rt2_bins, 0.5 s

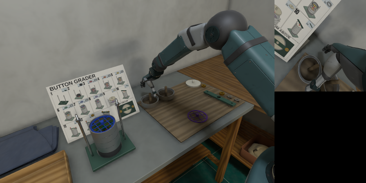R 714 -211 100, 0 0 -100, 94 -33 0, 96, tips 15 -25 116, 21 119 116, 4 119 118. Base. Camera 177 376 586, 63 -58 -51, -72 -68 -11

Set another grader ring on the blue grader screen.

0 128 127 113 126 128 127 0 128 128 128 128 128 128 128 128 128 128 128 128
